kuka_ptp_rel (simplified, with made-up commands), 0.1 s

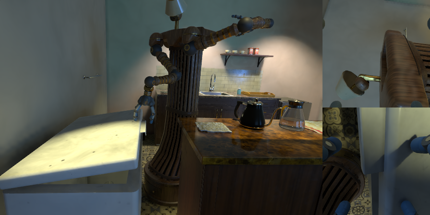R joints -88 57 84 75 -63 -82 95, 559 247 1014, 11 -9 -99, 15 -98 10, 142, tips 0 -82 179, 82 0 179, -1 80 179, -82 0 179. L joints 101 110 83 82 159 -95 132, -395 374 1819, 19 -98 2, -77 -16 -62, 195, tips 0 110 179, 110 0 179, 0 -110 179, -110 0 179. Torso joints 599. Camera 1346 1368 1398, -64 -74 -21, -76 64 4

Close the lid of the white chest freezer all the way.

R: PTP_REL {A1 0.18, A2 -0.81, A3 0.77, A4 -1.57, A5 0.97, A6 1.48, A7 0.79}
R: GRIP(141.7)
